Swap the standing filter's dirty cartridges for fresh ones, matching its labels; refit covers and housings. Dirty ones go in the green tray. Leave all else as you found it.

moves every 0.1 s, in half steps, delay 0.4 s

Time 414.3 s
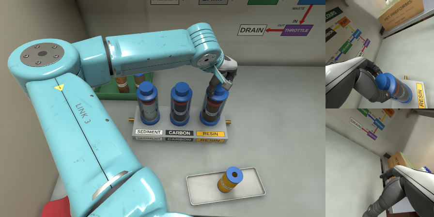C554 R625604285500600500554500584096t515488623i521606624m504606625e666557215 L537614350499600499419499441050t515486624i522420626m504421625e452556308

L502500500500596500500
L502500498500600500500
L500500498502602500500e590504539
L500500500502604500500
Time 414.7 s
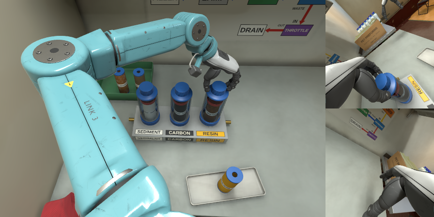C554 R625604285500600500554500584096t515488623i521606624m504606625e666557215 L537614351500600499400500497050t515486624i522420626m504421625e456556310

L500500500500604500500
L500502500500604502500
L500502500502596502500t500494500i500505500m500505500e597494514
L500500500502582502500t500488500i500511500m500510500
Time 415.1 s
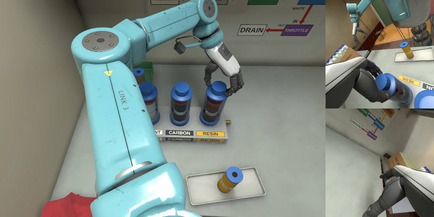C554 R625604285500600500554500584096t515488623i521606624m504606625e666557215 L537613351500600500424500565050t515486624i522420626m504421625e471558318

L500498500502558502500t501494499i499503499m500501500
L500500500502530502500t502482496i499511498m500504499
L500500500502498502500t502466488i499520494m501508497
L500498500500466500500t503455481i499529490m501514495
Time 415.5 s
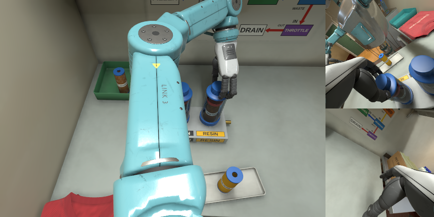C554 R625605285500600500554500584096t515488623i521606624m504606625e666557215 L537613350501600499486501599045t515483625i522423626m504423625e492559322

L500498498500438500500
L500498498502416500500t505456480i499530489m500515495e422498496
L502496498502406500500t505456481i499530490
L502496498500402500500t505458482i499528490m501514496
